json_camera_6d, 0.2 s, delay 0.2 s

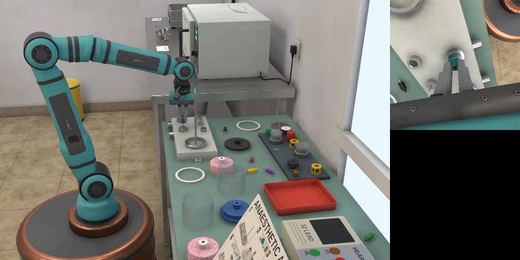R -51 -48 1950, 1 91 41, -100 0 2, 12. Base. Camera 849, -1 -91 -41
{"arm": {"position": [-0.051, -0.048, 1.950], "rotation": [-0.018, 0.414, -0.910, -1.000, 0.000, 0.020], "gripper": 0.012}, "base": [0.000, 0.000, 0.000]}

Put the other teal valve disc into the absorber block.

{"arm": {"position": [-0.052, -0.041, 1.952], "rotation": [-0.018, 0.414, -0.910, -1.000, 0.000, 0.020], "gripper": 0.009}, "base": [0.000, 0.000, 0.000]}
